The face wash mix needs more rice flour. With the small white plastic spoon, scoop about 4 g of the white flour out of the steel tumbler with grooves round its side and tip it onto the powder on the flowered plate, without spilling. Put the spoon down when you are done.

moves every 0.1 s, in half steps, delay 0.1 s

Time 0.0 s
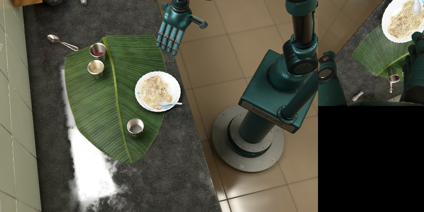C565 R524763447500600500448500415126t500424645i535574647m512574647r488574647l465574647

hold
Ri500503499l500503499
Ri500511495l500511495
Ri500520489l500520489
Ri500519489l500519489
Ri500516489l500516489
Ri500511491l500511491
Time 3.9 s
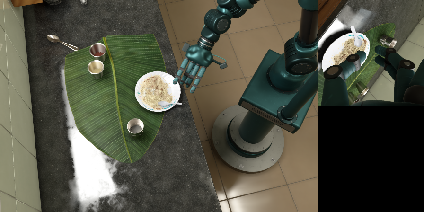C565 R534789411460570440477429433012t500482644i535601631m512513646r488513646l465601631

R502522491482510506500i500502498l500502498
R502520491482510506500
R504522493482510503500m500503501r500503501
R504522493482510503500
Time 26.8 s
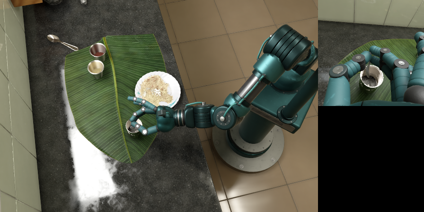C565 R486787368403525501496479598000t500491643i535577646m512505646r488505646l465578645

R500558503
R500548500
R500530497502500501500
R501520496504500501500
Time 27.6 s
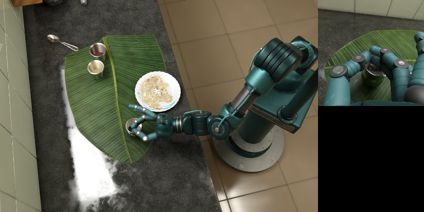C565 R486801367403524501496479598000t500491643i535577646m512505646r488505646l465578645

hold
R501500498506500499500
R501500496510500500500
R501502493519500503500
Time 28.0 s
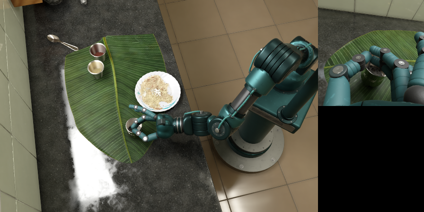C565 R486801367403524502496476597000t500491643i535577646m512505646r488505646l465578645

R501504493527500505500
R501506493530500504500
R501506496527500505500
R499502507513500503500
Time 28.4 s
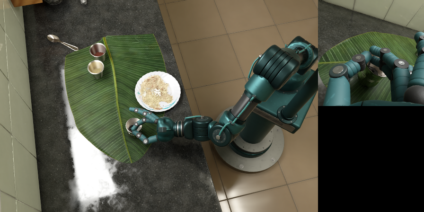C565 R486802366402521506497459591000t500491643i535577646m512505646r488505646l465578645

R497500519497500500500
R496496523
R497500519496500499500
R498500514
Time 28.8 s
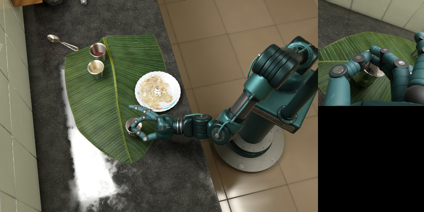C565 R486802369402520506497458591000t500491643i535577646m512505646r488505646l465578645

R497500513
R498500509502500501500
R498500506504500501500
R501498498510500500500
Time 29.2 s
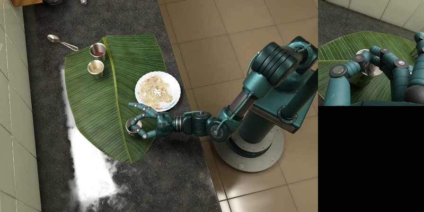C565 R486802371402520506497458591000t500491643i535577646m512505646r488505646l465578645

R501498493514500502500
R502498488516500503500
R502498488517500504500
R502498488522498502500
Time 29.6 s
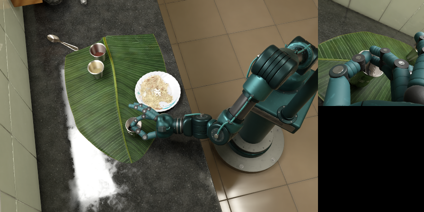C565 R486801370402518508498448585000t500491643i535577646m512505646r488505646l465578645

R502500486523496501500
R502500486524494499500
R502500486524494499500
R503502487524494499500
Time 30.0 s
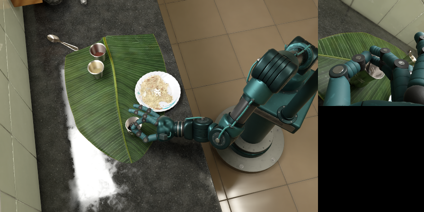C565 R486802367402516508495436576000t500491643i535577646m512505646r488505646l465578645

R503502487524494499500
R500504487524494499500
R500504487523496498500
R503502487523498501500
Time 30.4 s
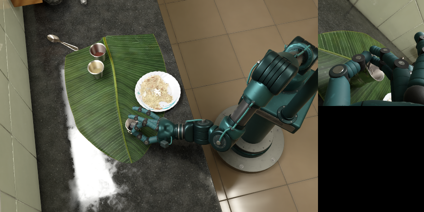C565 R486802364401516507492422562000t500491643i535577646m512505646r488505646l465578645

R503498487523500504500
R502498488523500504500
R500498490522500502500
R502498491522500502500
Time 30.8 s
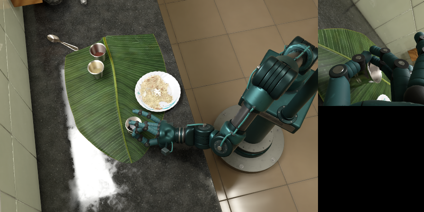C565 R487802362401513508493414550000t500491643i535577646m512505646r488505646l465578645

R502500488522500505500
R502494488525500505500
R500490487529500506500
R503482487530500504500
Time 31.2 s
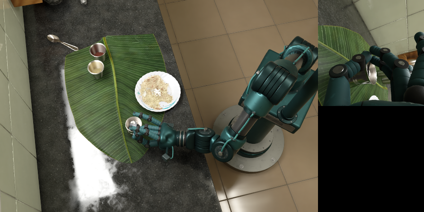C565 R487801360401508510496406535000t500491643i535577646m512505646r488505646l465578645

R503484487527500505500
R501486493517500504500
R500496497
hold
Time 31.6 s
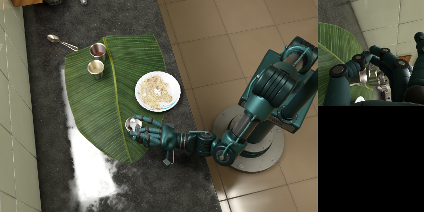C565 R488798358401504511498402519000t500491643i535577646m512505646r488505646l465578645

hold
hold
R504492514508508499500
R510486532517514501500
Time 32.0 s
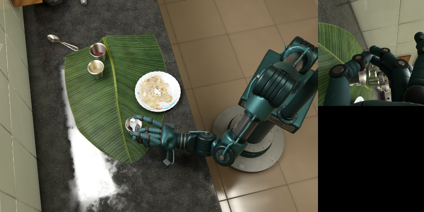C565 R488798358401504511499402519000t500491643i535577646m512505646r488505646l465578645

R516486550517516501500
R522494565511516499500
R529498578506516499500
R534506588503516497500
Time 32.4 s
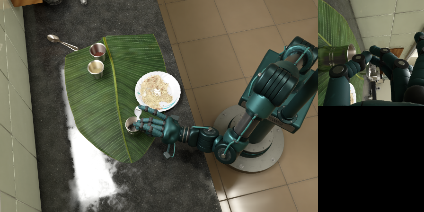C565 R491795369403502522500400509000t500491643i535577646m512505646r488505646l465578645

R536512592497516495500
R534516591489514494500
R532524589481512492500
R530528582473510488500
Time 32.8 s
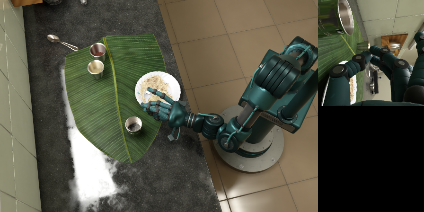C565 R498798388405507531498401513000t500491643i535577646m512505646r488505646l465578645

R523532569469506487500
R516530552468502489500
R507520535467498486500
R503508521469494484500
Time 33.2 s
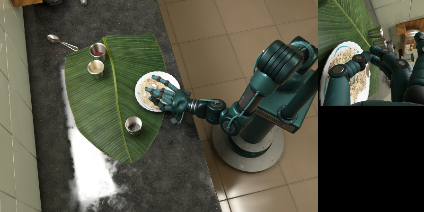C565 R503805401407521531490407534000t500491643i535577646m512505646r488505646l465578645

R500496516469492484500
R501492514470490483500
R500490513474488484500
R501490511479488488500
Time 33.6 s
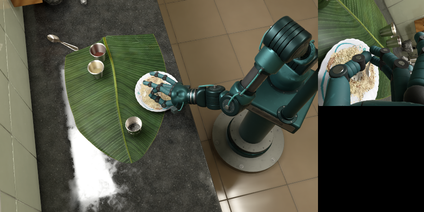C565 R503804405409538518476419554000t500491643i535577646m512505646r488505646l465578645

R500490510482490490500
R500490510483490489500
R500490513480488486500
R500488516476482482500
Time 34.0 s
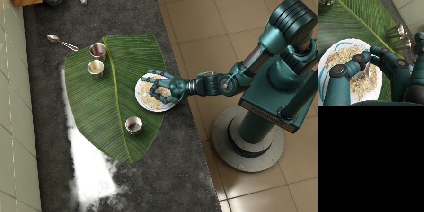C565 R503803407412547506466429561000t500491643i535577646m512505646r488505646l465578645

R499486517473480483500
R499486520473478483500
R499488520473476483500
R499488520472476484500
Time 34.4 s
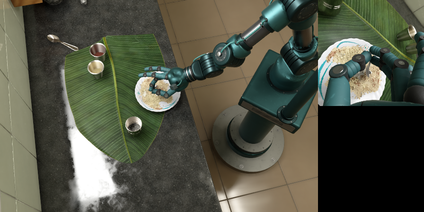C565 R503801409418555486451444566000t500491643i535577646m512505646r488505646l465578645

R499488520473474485500
R498490522473474485500
R497490519476472485500
R496492515480472486500
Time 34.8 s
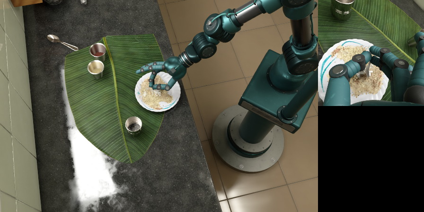C565 R503798413428559463435462565000t500491643i535577646m512505646r488505646l465578645

R497494510489480491500
hold
hold
hold
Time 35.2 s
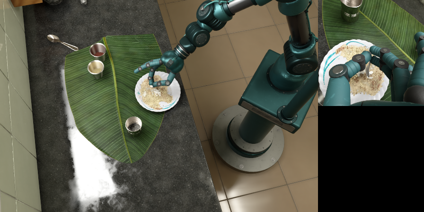C565 R503797414436559451426469560000t500491643i535577646m512505646r488505646l465578645

hold
R499490504494500501500
R499476504487500503500
R495456488488506505500
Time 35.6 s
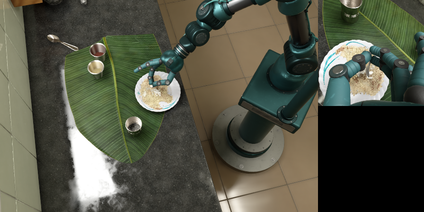C565 R502796415436558450426471560000t500491643i535577646m512505646r488505646l465578645

R487442463489512507500
R480430439490518509500
R473426429489522514500
R471430416487526515500
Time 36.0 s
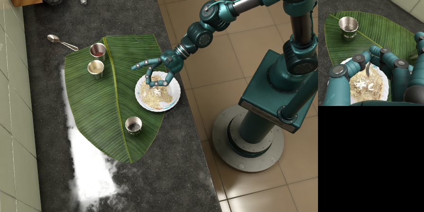C565 R499783406428550451434472569000t500491643i535577646m512505646r488505646l465578645

R469442409487528515500
R467460402486530517500
R468480398485532518500
R468502398483532517500
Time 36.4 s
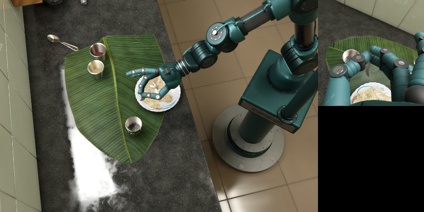C565 R492772388415537463452474584000t500491643i535577646m512505646r488505646l465578645

R472520409486528517500
R479542428489522514500
R487550456494514511500
R494538479
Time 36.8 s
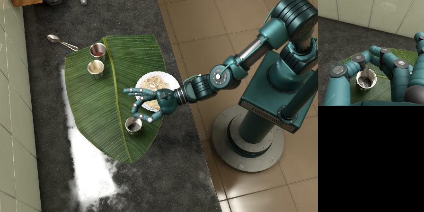C565 R487779370406525476470478593000t500491643i535577646m512505646r488505646l465578645

hold
R500502500500502500500
hold
hold
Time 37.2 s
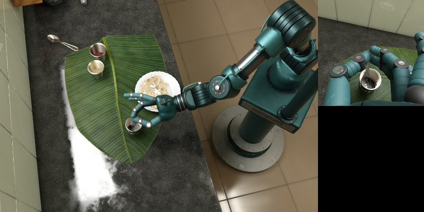C565 R487780370406524477471478593000t500491643i535577646m512505646r488505646l465578645

R499528502498500499500
R499554504497500497500
R499572504495500496500
R500570503494500498500
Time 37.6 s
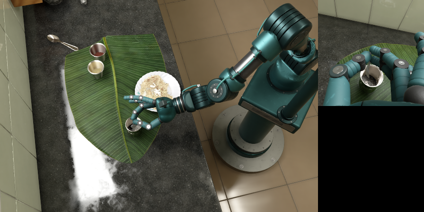C565 R487789370406526477471481594000t500491643i535577646m512505646r488505646l465578645

R499562502
R500546500
R501532498503500500500
R503520497504500501500
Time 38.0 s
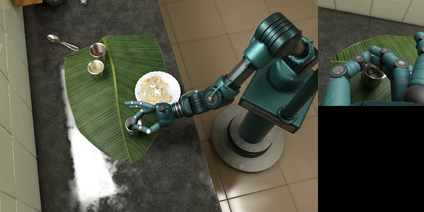C565 R487799370406526476471482594000t500491643i535577646m512505646r488505646l465578645

R501512496504500501500
R500510497503500503500
hold
hold
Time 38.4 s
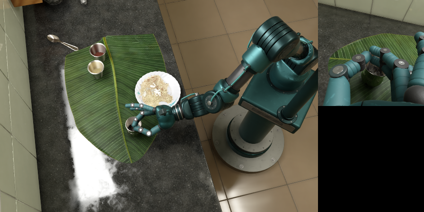C565 R487801370406525477471479594000t500491643i535577646m512505646r488505646l465578645

hold
R501502498504500501500
R503500497510500503500
R502502494518500507500
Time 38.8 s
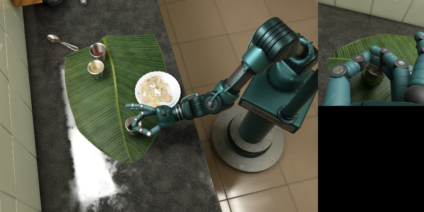C565 R487801369406525477471477593000t500491643i535577646m512505646r488505646l465578645

R504504493525500510500
R504506493529500511500
R501506496527502512500
R496504507511502506500
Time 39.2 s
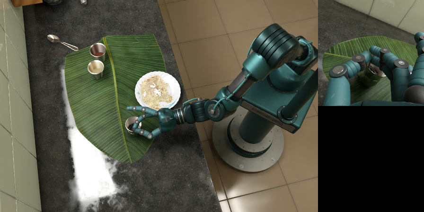C565 R488802368404522481474459587000t500491643i535577646m512505646r488505646l465578645

R493500518496500499500
R491498524
R493498515498500499500
R494500511
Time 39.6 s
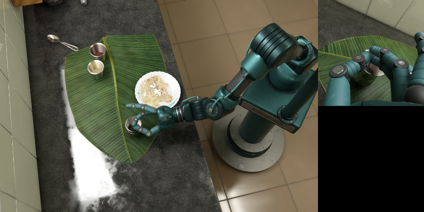C565 R486802371404521481474459587000t500491643i535577646m512505646r488505646l465578645

R495500509
R497500510502500501500
R498498506503500503500
R500498500507500504500
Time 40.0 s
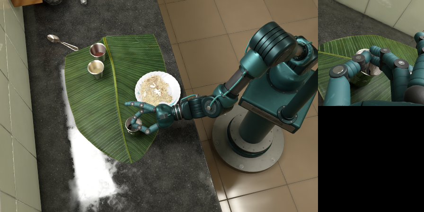C565 R485802373404521482475458587000t500491643i535577646m512505646r488505646l465578645

R504498493512500505500
R505498491515500507500
R505498488518500507500
R503500490519498505500
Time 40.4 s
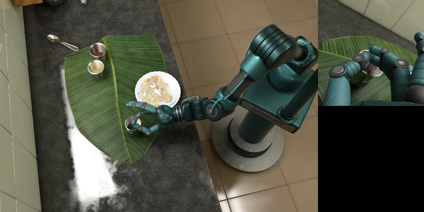C565 R486802372403518483476449583000t500491643i535577646m512505646r488505646l465578645

R505500488522494505500
R506500487523494506500
R507500485523494506500
R504502485525494505500
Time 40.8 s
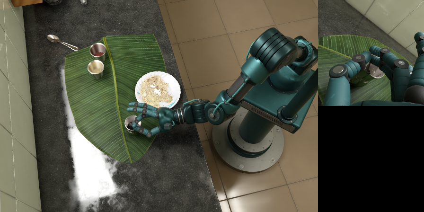C565 R487802369403517483476436573000t500491643i535577646m512505646r488505646l465578645

R503502490525494505500
R505504488522496505500
R506502487522496505500
R506500487523498506500
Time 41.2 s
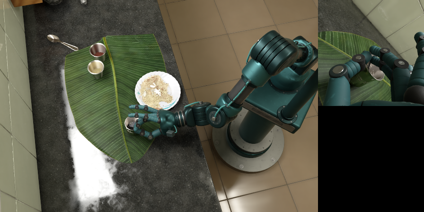C565 R488802367403516482476423559000t500491643i535577646m512505646r488505646l465578645

R505498488522498508500
R503498490521500509500
R505498491521500509500
R506500489521500509500
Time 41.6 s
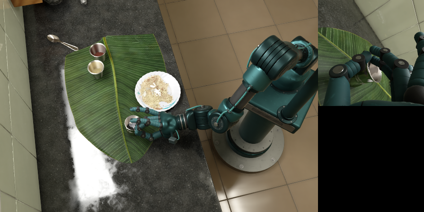C565 R489802365402513484480414548000t500491643i535577646m512505646r488505646l465578645

R503498490521500509500
R503494490522500511500
R505490488527500512500
R506484487528500513500
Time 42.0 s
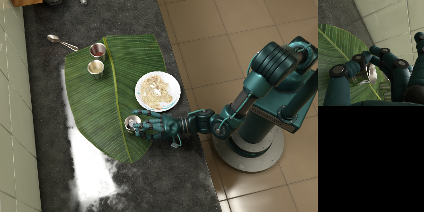C565 R490801363402509485487407533000t500491643i535577646m512505646r488505646l465578645

R505482488524502512500
R504488493515502507500
R503496497506500502500
hold
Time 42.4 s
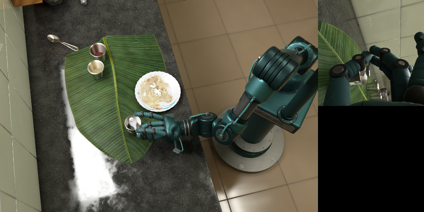C565 R491798361401504487493402519000t500491643i535577646m512505646r488505646l465578645

hold
hold
hold
R507492511510504503500
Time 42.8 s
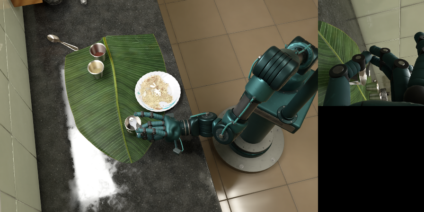C565 R491798361401504486493402519000t500491643i535577646m512505646r488505646l465578645

R513486521516510506500
R522486536516512506500
R527494549512512502500
R534500559507510501500
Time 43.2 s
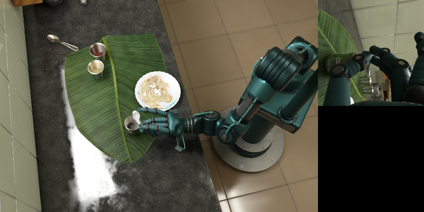C565 R494796367400502493497401510000t500491643i535577646m512505646r488505646l465578645

R539504566503510500500
R542512571497510495500
R541518570491510490500
R536524566484506484500
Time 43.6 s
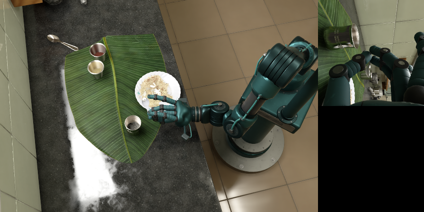C565 R502797380400505499495401510000t500491643i535577646m512505646r488505646l465578645

R528530560480504481500
R520532551475504480500
R512530539475502480500
R505518528475498477500
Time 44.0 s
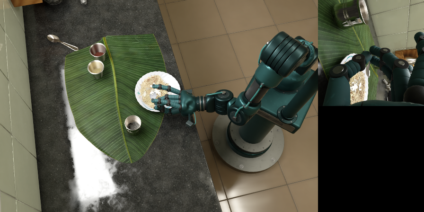C565 R508804392402518500483405525000t500491643i535577646m512505646r488505646l465578645

R499506517475494474500
R496496515475490474500
R494492513476488475500
R497488510479488478500
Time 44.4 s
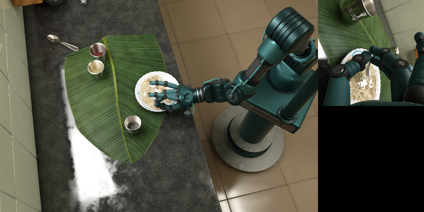C565 R507805396406533491466415539000t500491643i535577646m512505646r488505646l465578645

R498488509485488480500
R496490507488488483500
R497490510488488483500
R495490512484486479500
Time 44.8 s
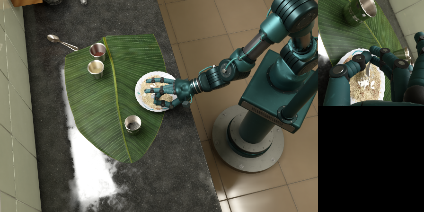C565 R507803397412544481452424545000t500491643i535577646m512505646r488505646l465578645

R493488515482482475500
R490486518480480473500
R493486518479478475500
R493488518479476475500
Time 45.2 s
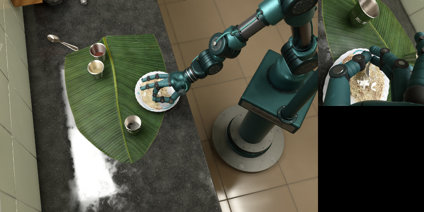C565 R506801400424554465435440547000t500491643i535577646m512505646r488505646l465578645

R492488519479474478500
R492490519479474478500
R492490519479474478500
R490492518482472478500
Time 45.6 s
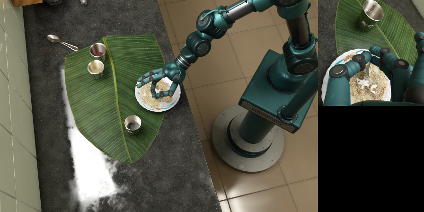C565 R505798403441559445419457541000t500491643i535577646m512505646r488505646l465578645

R490494515487472481500
R494498508492482488500
R497500503
hold
